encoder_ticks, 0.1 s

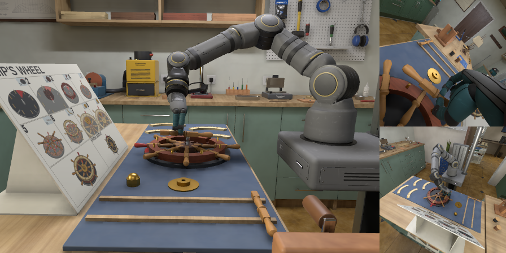R joints 49 51 62 95 -1 54 -89, 485 93 87, 1 10 -100, 0 100 10, 0, tips 15 29 90, 17 46 92, 6 37 53. Torso joints 579. Base. Camera 450 808 268, 1 -98 -21, -100 -2 1
2602,2630,2756,3125,2035,2661,1040,0,15,29,90,17,46,92,6,37,53,579,0,0,2048

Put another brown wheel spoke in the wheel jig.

2630,2677,2759,3054,1978,2874,884,0,16,35,88,17,41,88,6,37,53,579,0,0,2048
